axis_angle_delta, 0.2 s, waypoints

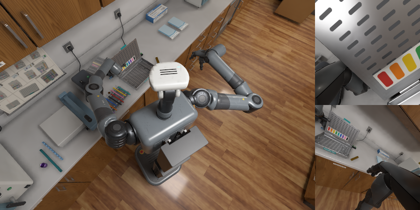R 346 -495 247, 0 0 -100, 100 0 0, 96, tips 17 -13 122, 29 106 123, 6 107 125, -18 107 121. L 715 54 30, 5 1 -100, -92 -38 -5, 1, tips 16 -39 123, 24 -57 125, 6 -57 124, -13 -41 58. Base. Camera -150 187 1121, 36 -26 -90, -52 -85 4

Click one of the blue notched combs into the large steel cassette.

right position: 0.0 0.0 0.0
left position: -2.5 1.5 1.8; rotation: 0.16 0.05 0.99 7.8; gripper: 0.0; thumb: 0.4 -2.8 -1.4; index: -0.1 1.6 -0.6; middle: 0.0 1.3 -0.7; ring: 0.0 0.0 0.0
